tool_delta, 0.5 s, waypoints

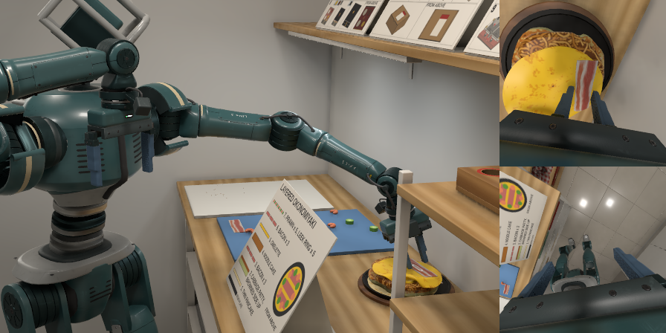R -231 314 1148, 0 100 0, -63 0 -78, 110. L 412 633 1495, 32 95 -6, 93 -30 20, 32. Base. Camera 711, 0 25 97, 100 0 0

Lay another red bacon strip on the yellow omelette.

R500500500 L500501498500500500510 B500500500
